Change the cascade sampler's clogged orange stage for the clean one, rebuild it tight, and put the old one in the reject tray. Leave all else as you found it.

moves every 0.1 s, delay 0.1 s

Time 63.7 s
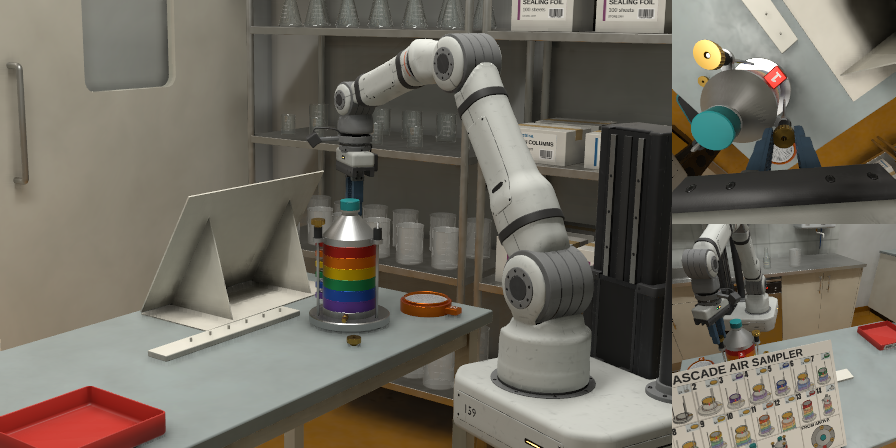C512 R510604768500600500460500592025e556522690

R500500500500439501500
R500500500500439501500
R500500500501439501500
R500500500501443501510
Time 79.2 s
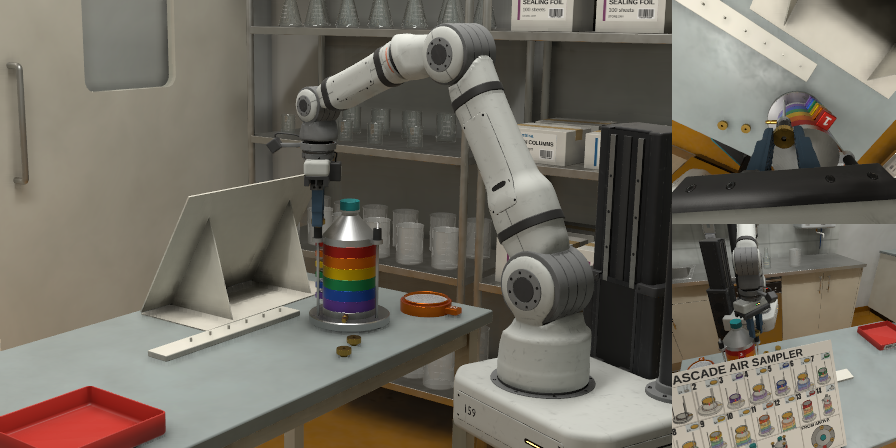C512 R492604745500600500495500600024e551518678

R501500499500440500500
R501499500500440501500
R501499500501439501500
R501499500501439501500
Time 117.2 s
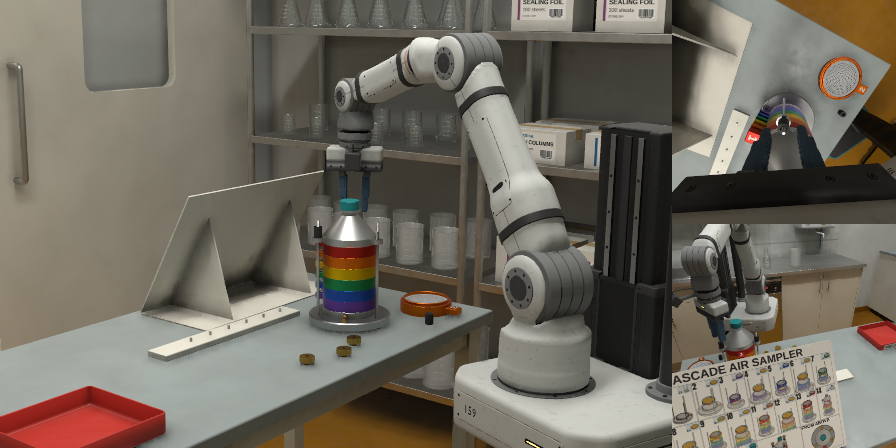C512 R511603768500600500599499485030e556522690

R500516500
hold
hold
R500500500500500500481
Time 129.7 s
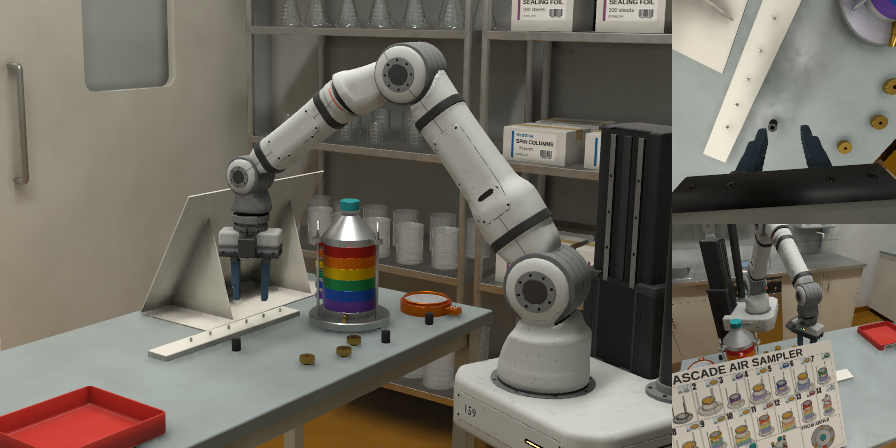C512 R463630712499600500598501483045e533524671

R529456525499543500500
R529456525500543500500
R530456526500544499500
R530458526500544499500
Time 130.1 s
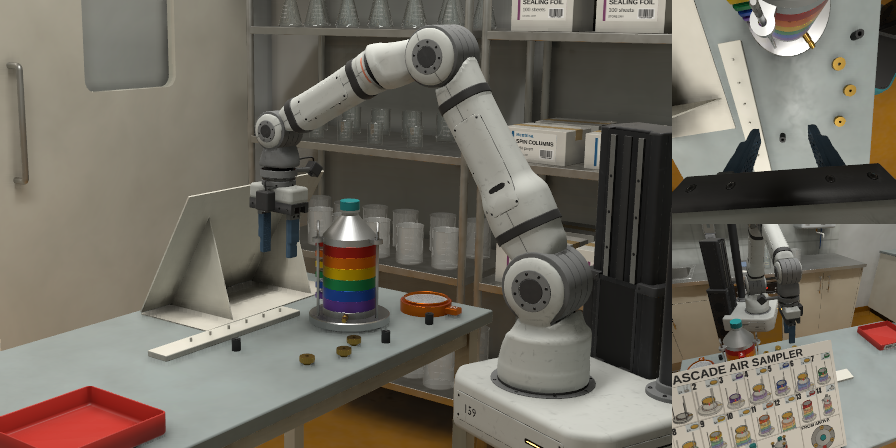C512 R476611723499600500568500427059e545517671

R531460528500545499500
R534463529500545499500
R537468532500546499500
R538474534500546500500
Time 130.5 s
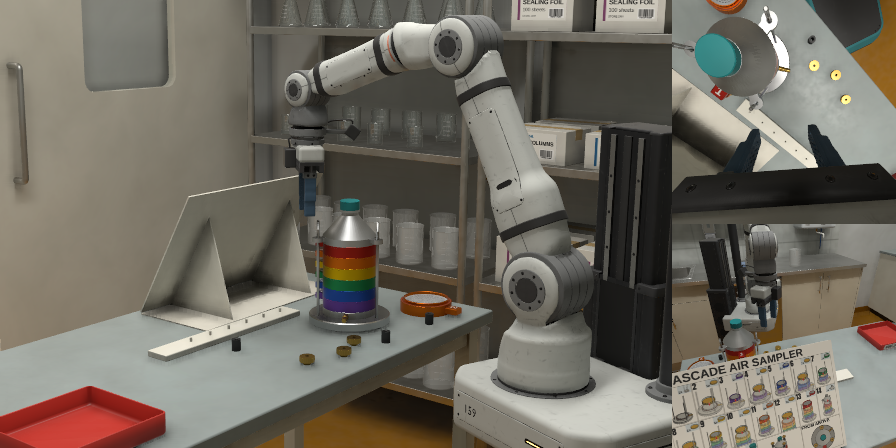C512 R489594735500600500508500400059e554514671

R537482533500543500500
R534491530500537499500
R523502521500525499500
R512509511500513500500
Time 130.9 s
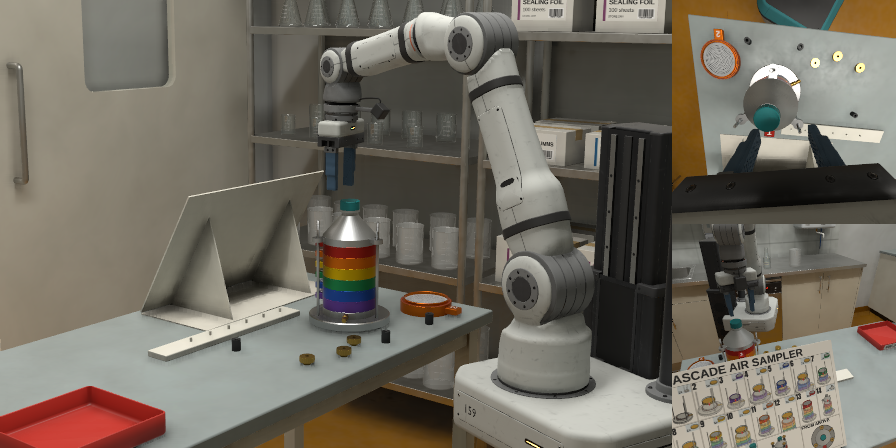C512 R505586748500600500448500414059e560513674

R504508504500505500500
R502503501
hold
hold
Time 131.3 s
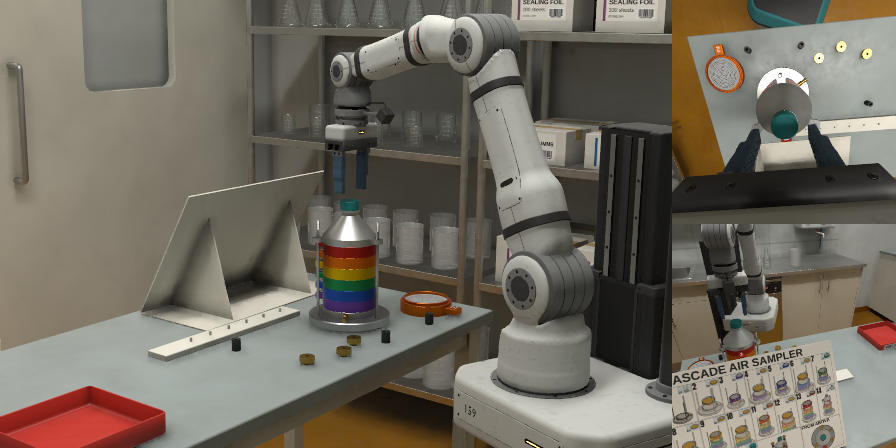C512 R508589751500600500438500422059e560514676

R499509499500500500496
R499518500
R499521500
R500517500
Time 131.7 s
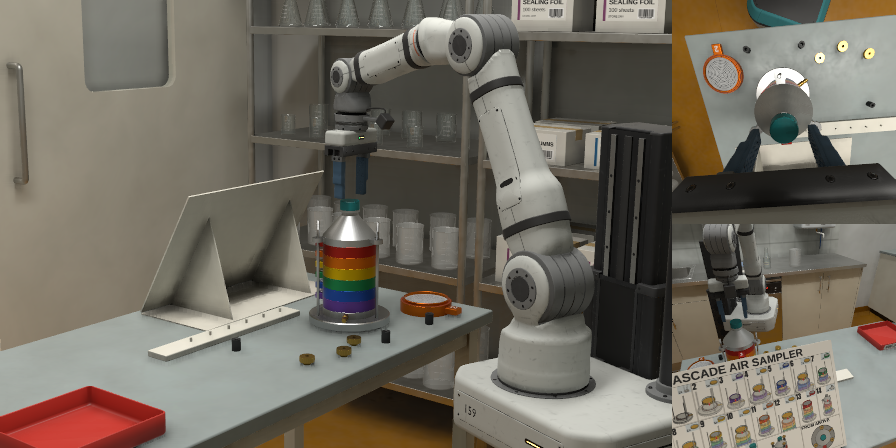C512 R508592751500600500438500422058e560514676

R501510499
R500504500
hold
R500500500500500500477
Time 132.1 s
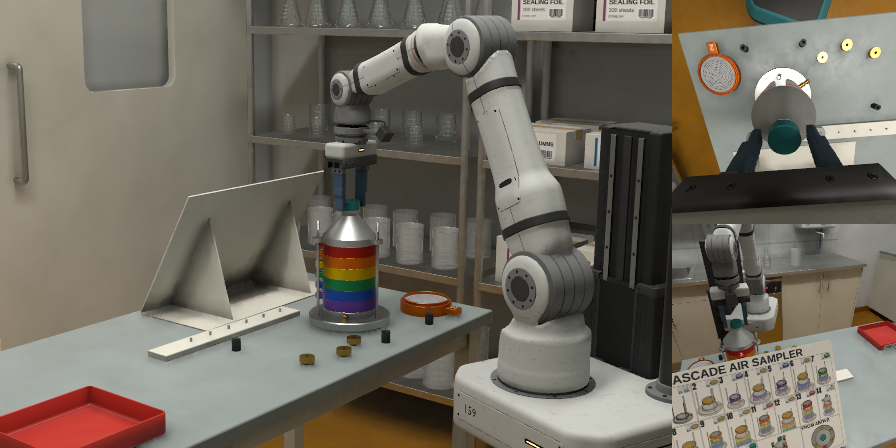C512 R508597751500600500438500421055e559515677

hold
hold
hold
hold
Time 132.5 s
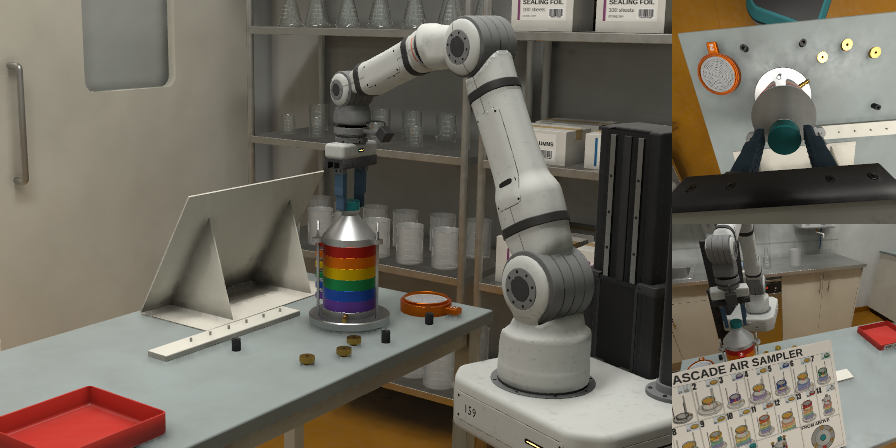C512 R508597751500600500438500421043e559515677

hold
hold
hold
R500489500500500500490
R500478500
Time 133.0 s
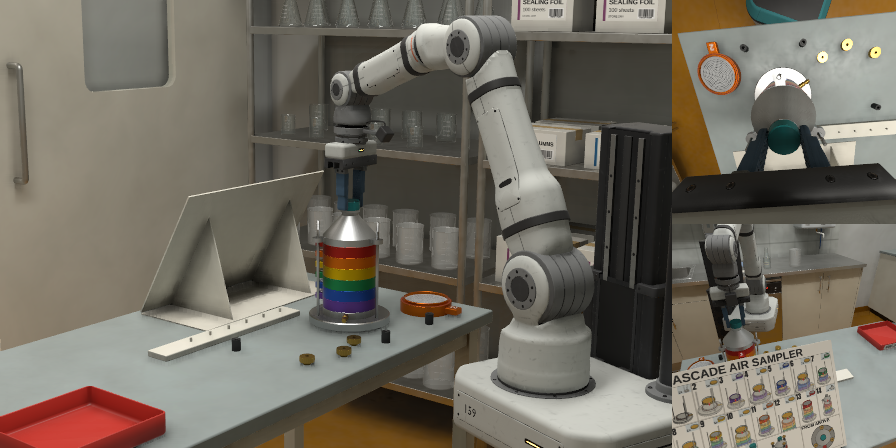C512 R508597751500600500438500421038e559515677

R500469500
R500466498
R498467491500498500500
R496471481500496500500
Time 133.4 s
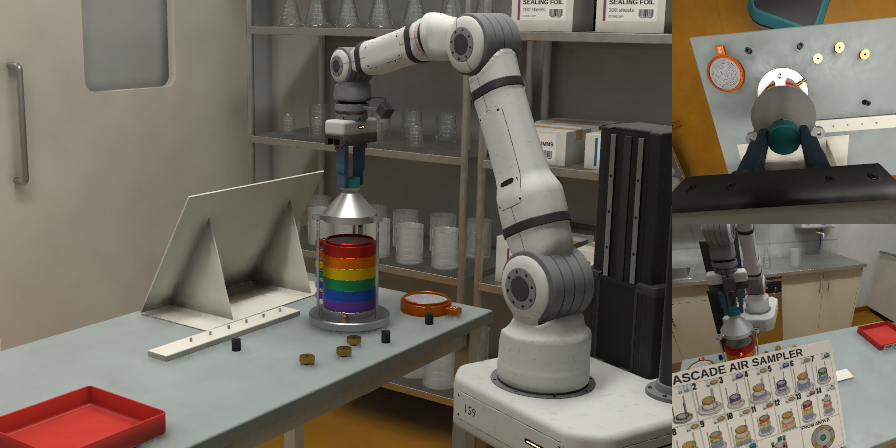C512 R508584751500600500438500421038e561513675

R491484465500492500500
R485499451500489500500
R481510444500487500500
R478515445500487500500
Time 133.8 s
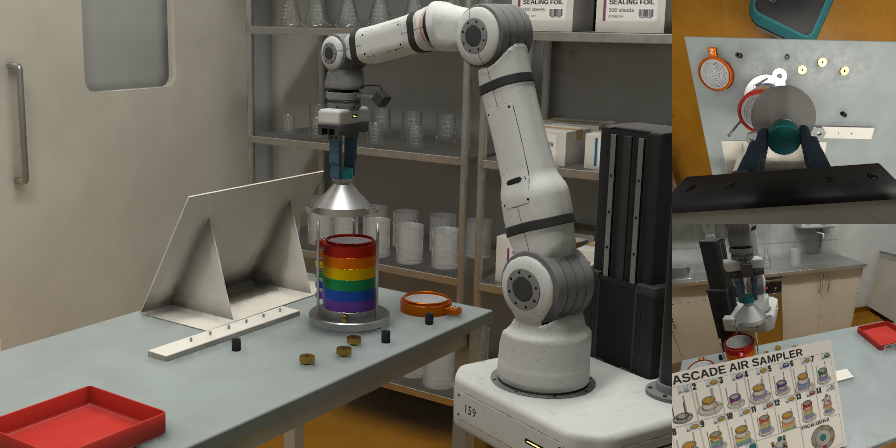C512 R503580734500600500449500414038e564510666

R475521449499487500500
R472526452499487500500
R470530456499487500500
R469533459500487500500
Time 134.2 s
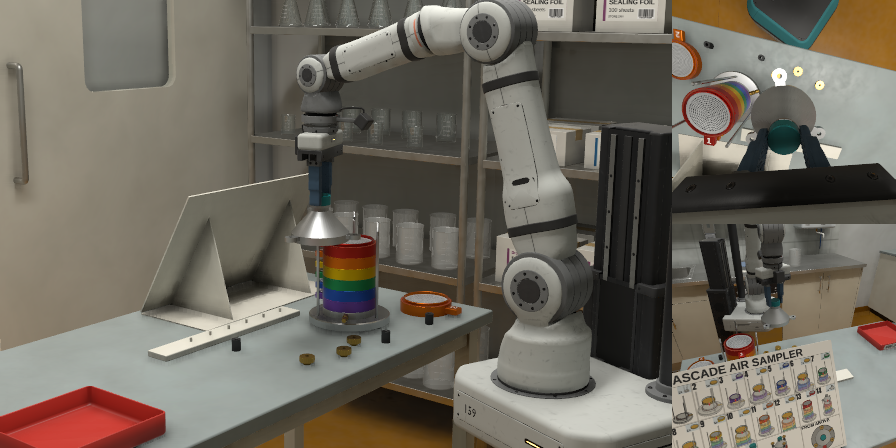C512 R492590713500600500467500406038e564508658

R468535462500487500500
R467537463499487501500
R467537463499488501500
R467537463500488501500
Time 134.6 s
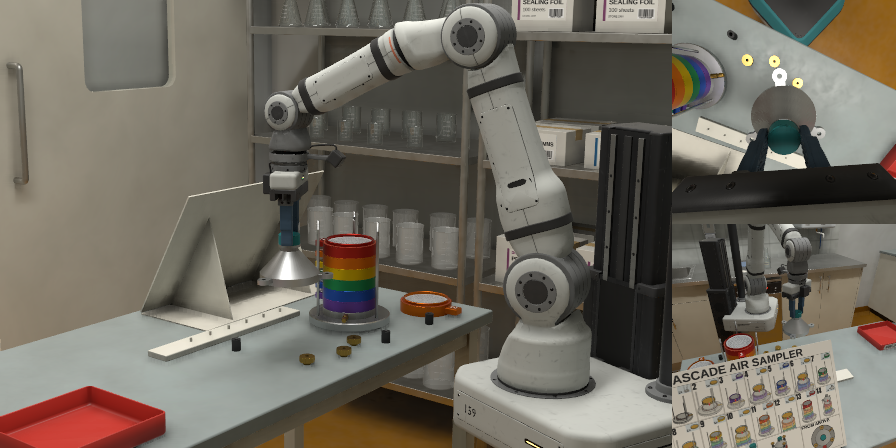C512 R479605697500600500486500401038e556510657

R467537463500488500500
R468538464499488500500
R470540467499488500500
R473541471500490501500
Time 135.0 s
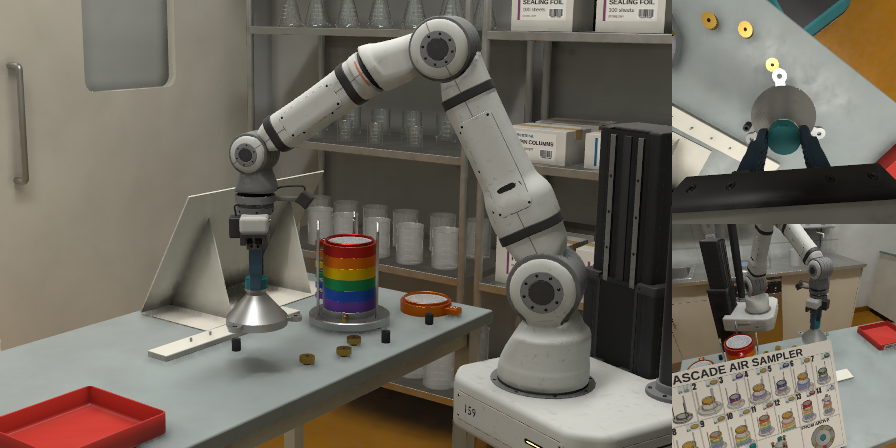C512 R465621681501600500503500400038e543514656

R482538482500494501500
R493533493
R499524499
R500515500
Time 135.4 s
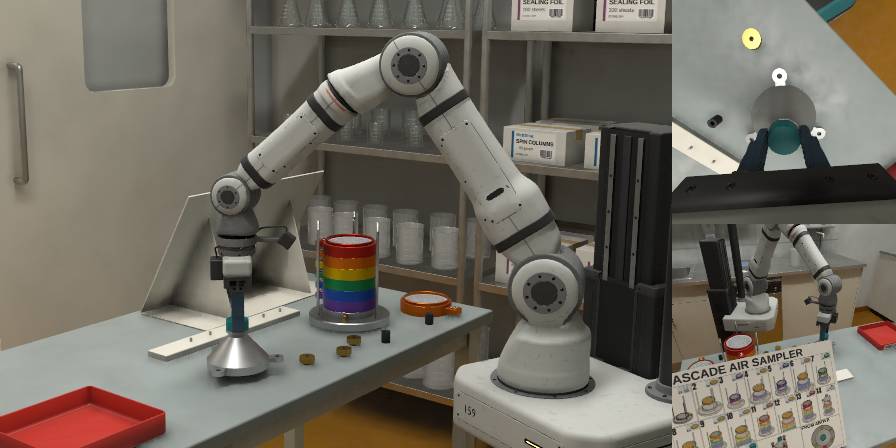C512 R459636675500600500511500401038e531521655

R500507500500499500500
hold
hold
R500499500
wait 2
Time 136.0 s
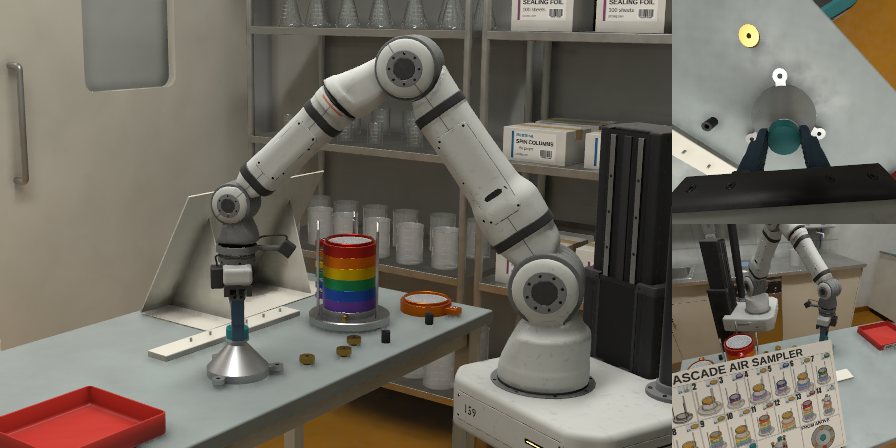C512 R459639674500600500512500401038e530522656

hold
R500500500500500500517
hold
hold
hold
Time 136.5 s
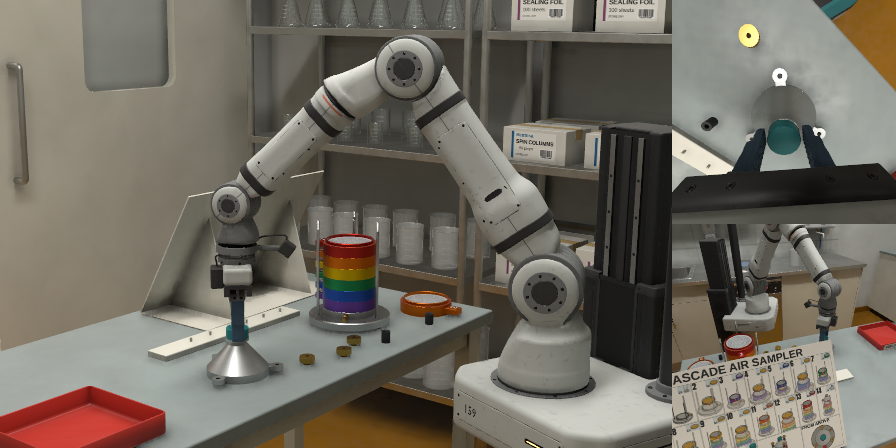C512 R459639674500600500512500401050e530522656

R500499500
R500491501
R500481501
R502470507500502500500
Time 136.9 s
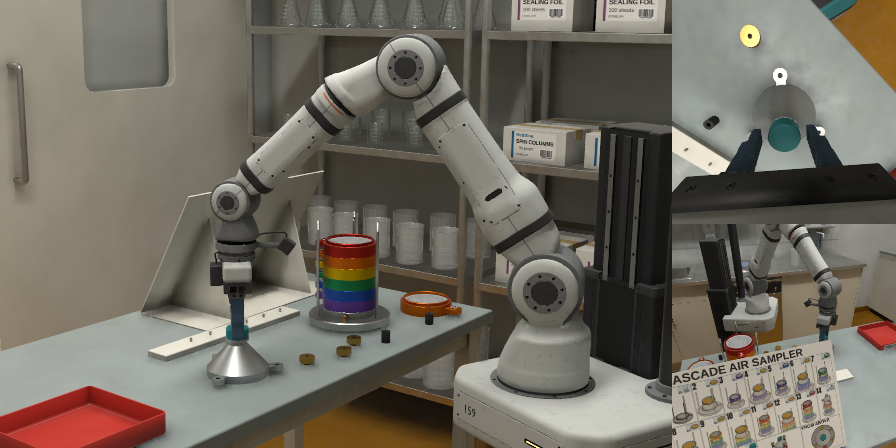C512 R459636675500600500512500401055e530522656

R504463515500504500485
R506468532500507500500
R509479549500511500500
R511486559500514500500
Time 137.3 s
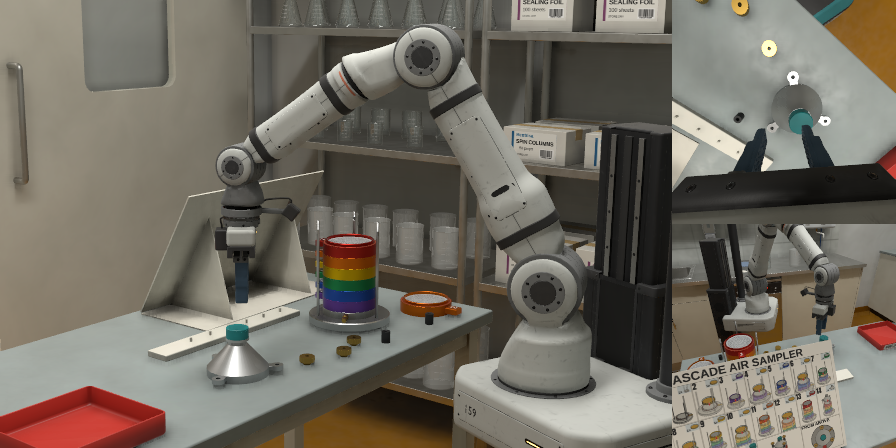C512 R461623684500600500504500400040e537518657

R513487560500514500500
R515486559500514499500
R517485558500514499500
R519483557501514500500
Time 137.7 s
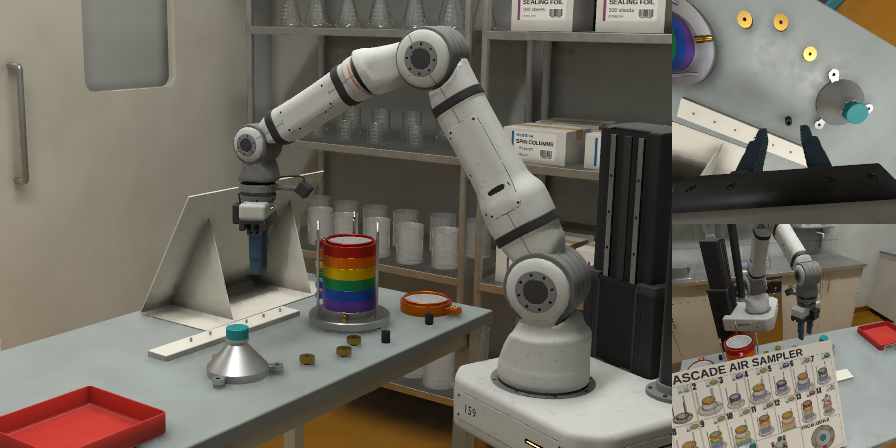C512 R467617710500600499483499401040e539519666

R522481556501514500500
R525481555501514500500
R527481553500514500500
R530479550500514500500
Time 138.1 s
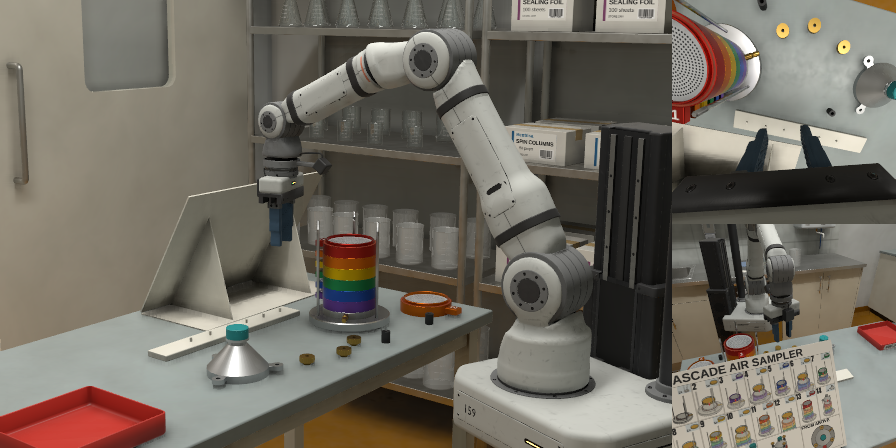C512 R477609733500600500463500407040e543520675

R531478549501514499500
R531478547501513499500
R530480544500513500500
R523490533500510500500
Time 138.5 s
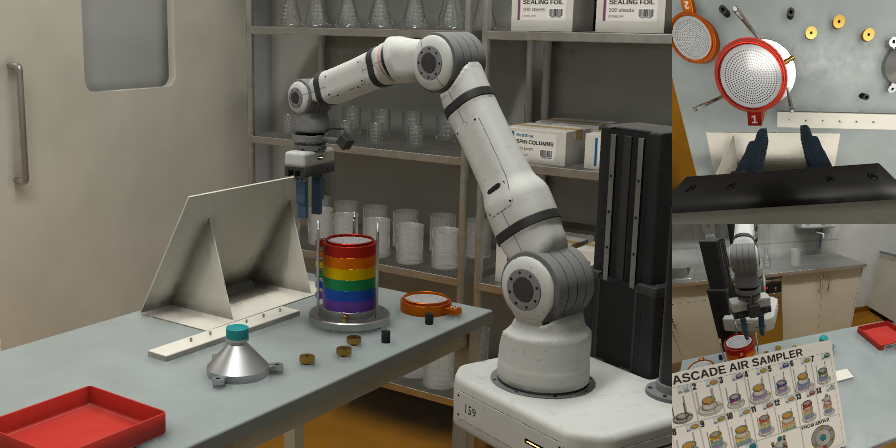C512 R490600754500600500445500417040e548521683

R514500521501506500500
R505504509
R502502503
hold
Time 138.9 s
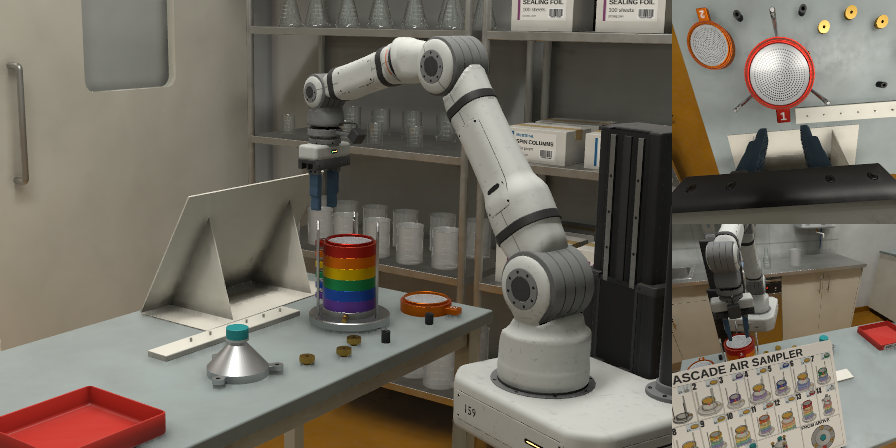C512 R495599762500600500438500421040e550523688

hold
R500511499500500500496
R500523499
R499534500
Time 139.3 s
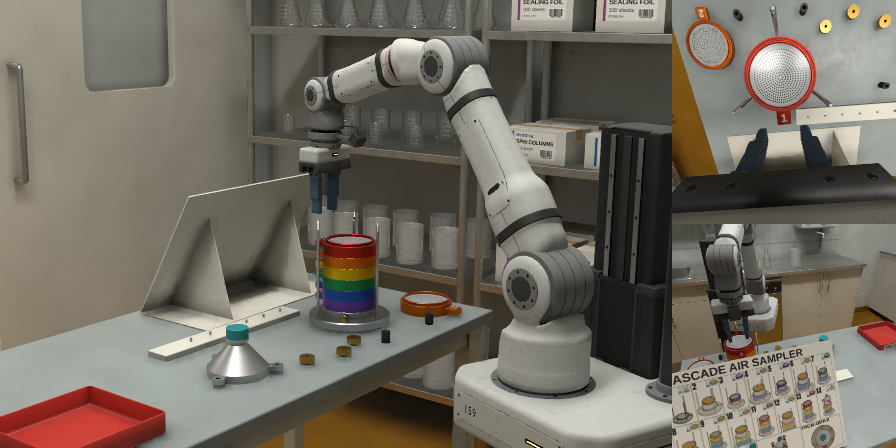C512 R495602761500600500438500421038e550523688

R499537500
R500533500
R500524500
R500512500
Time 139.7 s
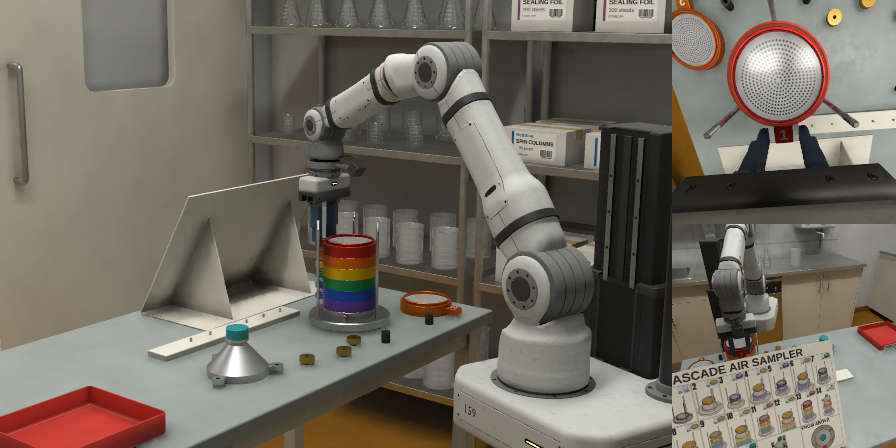C512 R495617761500600500439500421036e548526691

hold
hold
R500499500500500500464
hold
hold
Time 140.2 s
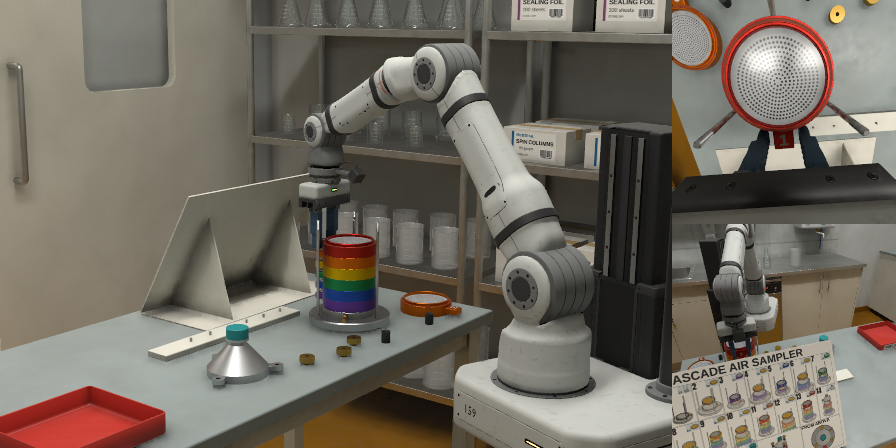C512 R495619761500600500439500421036e547526691

hold
hold
hold
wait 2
R500490500
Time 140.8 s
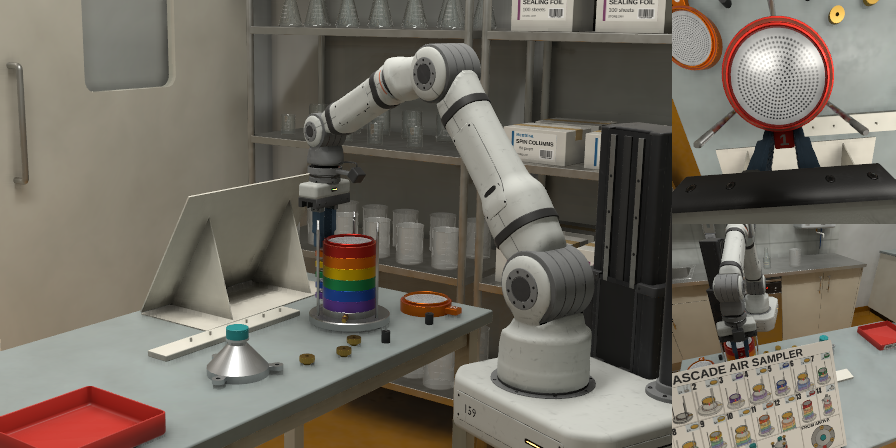C512 R495618761500600500439500421024e547526691

R500478500
R501468500
R501465500
R500465500
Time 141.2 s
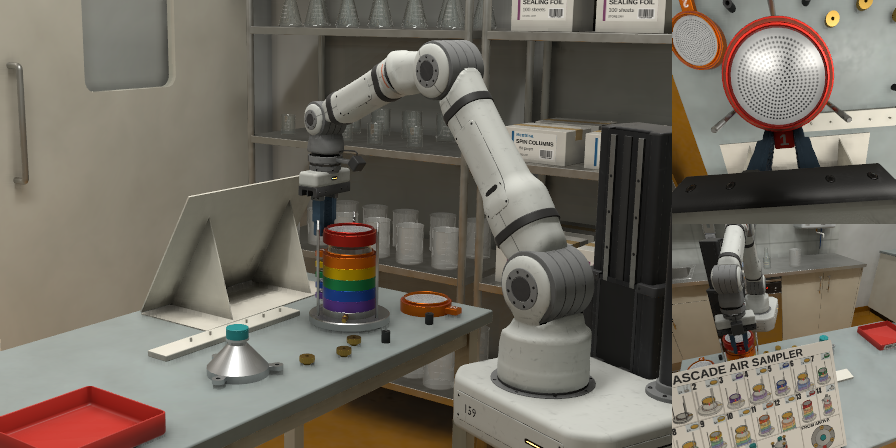C512 R495611761499600500439500421024e549524689

R502465501500498499500
R512469506500484499500
R523476513500468500500
R532488519500455500500
